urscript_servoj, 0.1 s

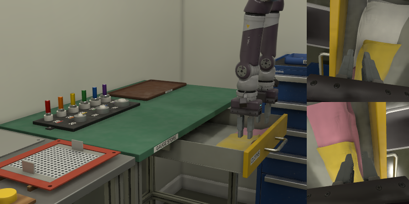R joints -14 69 18 92 -1 1 -75, 404 -102 817, 1 0 -100, -100 -1 -1, 22. L joints -14 58 39 76 0 7 -75, 401 104 817, -1 0 -100, 100 1 -1, 22. Torso joints 855. Base. Camera -35 1430 1262, 50 -83 -23, -86 -52 -1
servoj([-0.2488, 1.2004, 0.3071, 1.6068, -0.0213, 0.0185, -1.3068]) # right
rq_move(194) # right
servoj([-0.2454, 1.0166, 0.6844, 1.3332, 0.0043, 0.1148, -1.3164]) # left
rq_move(195) # left
set_torso([0.855])
set_base([0.000, 0.000, 0.0000])

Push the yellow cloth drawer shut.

servoj([-0.2473, 1.1941, 0.3072, 1.6118, -0.0225, 0.0202, -1.3072]) # right
servoj([-0.2447, 1.0053, 0.6860, 1.3425, 0.0043, 0.1153, -1.3171]) # left
